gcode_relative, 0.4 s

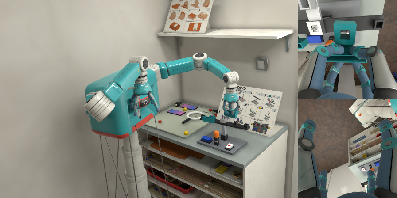R 286 -210 453, 0 0 -100, 0 100 0, 126, tips 0 -73 123, 72 0 123, 0 72 123, -72 0 123. L 526 330 237, 0 -1 -100, 88 47 0, 20, tips 0 15 122, 17 0 122, 0 -18 122, -19 0 122. Base. Camera 1040 -1264 961, -53 78 -34, 84 53 -11

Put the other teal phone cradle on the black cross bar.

T2 G91 G1 X6.0 Y-10.3 Z-8.2 A0.2 B-0.2 C2.3 S4.9
T2 M100 (thumb) 0.0 0.5 1.4
T2 M100 (ring) 1.0 0.0 0.5
